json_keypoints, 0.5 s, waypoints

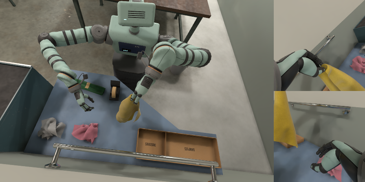R 593 -174 171, 2 59 -81, 98 16 14, 30, tips 13 18 104, 18 60 105, 3 61 105. L 613 52 409, 20 -24 -95, -93 26 -26, 0, tips 13 -35 103, 18 -47 105, 3 -47 104. Base. Camera 810 32 875, -44 5 -90, -11 99 11
{"right": {"points": [590.6, -244.3, 268.2, 568.4, -178.1, 167.5, 616.8, -170.1, 174.3], "thumb": [12.5, 18.4, 104.1], "index": [18.2, 60.3, 105.2], "middle": [3.3, 60.8, 105.2]}, "left": {"points": [589.4, 80.7, 523.3, 604.0, 54.9, 406.6, 622.7, 49.8, 411.8], "thumb": [13.4, -34.7, 103.3], "index": [18.1, -47.4, 104.9], "middle": [3.1, -46.6, 104.4]}, "base": [0.0, 0.0, 0.000]}

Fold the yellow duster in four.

{"right": {"points": [590.1, -245.3, 268.1, 568.0, -179.1, 167.5, 616.2, -171.0, 174.3], "thumb": [12.7, 19.0, 104.1], "index": [18.2, 60.4, 105.2]}, "left": {"points": [588.6, 81.3, 523.4, 603.3, 55.6, 406.7, 621.9, 50.5, 411.9], "thumb": [14.6, -44.3, 99.7], "index": [17.4, -39.6, 101.9], "middle": [3.3, -44.5, 103.3]}, "base": [0.2, 0.4, 0.000]}
